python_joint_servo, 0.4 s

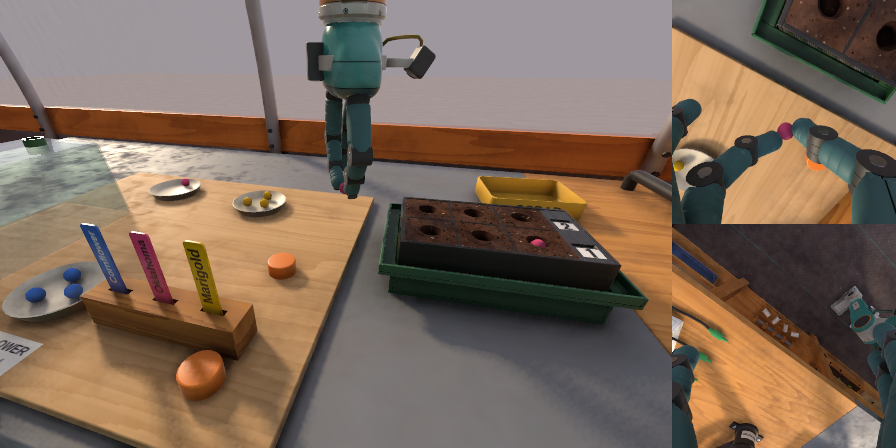R joints -49 68 86 126 -76 109 53, 166 -523 224, 0 0 -100, -71 70 0, 126, tips 0 -75 146, 12 74 147, -12 74 147. L joints 100 52 -79 96 -88 82 -86, 503 116 90, 0 0 -100, -88 -48 0, 36, tips 0 15 145, 12 -69 147, -12 -8 145. Torso joints 442. Base. Head 18 29. Camera 191 28 208, 83 27 -48, 31 -95 0
right.servo_j([-0.863, 1.195, 1.497, 2.199, -1.332, 1.894, 0.920])
right.gripper.move(0.126)
right.move_thumb(0.000, -0.075, 0.146)
right.move_index(0.012, 0.074, 0.147)
right.move_middle(-0.012, 0.074, 0.147)
left.servo_j([1.749, 0.910, -1.381, 1.683, -1.540, 1.438, -1.497])
left.gripper.move(0.036)
left.move_thumb(0.000, 0.015, 0.145)
left.move_index(0.012, -0.069, 0.147)
left.move_middle(-0.012, -0.008, 0.145)
torso.move(0.442)
base.move(0.000, 0.000, 0.000)
head.move(0.318, 0.498)

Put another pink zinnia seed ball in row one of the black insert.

right.servo_j([-0.862, 1.193, 1.505, 2.198, -1.327, 1.897, 0.919])
left.servo_j([1.834, 0.690, -1.396, 1.595, -1.525, 1.453, -1.354])
left.gripper.move(0.034)
left.move_thumb(0.000, 0.013, 0.145)
left.move_index(0.012, -0.069, 0.146)
left.move_middle(-0.012, -0.006, 0.144)
torso.move(0.441)
head.move(0.316, 0.497)
